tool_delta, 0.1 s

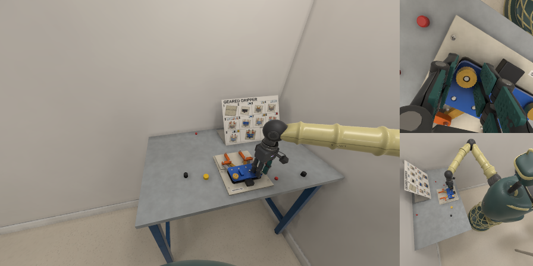R 291 517 433, 0 100 0, -90 0 -43, 34. Base. Camera 576, 0 57 82, 100 0 0

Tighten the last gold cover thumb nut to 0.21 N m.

R501501500500500497500 B500500500
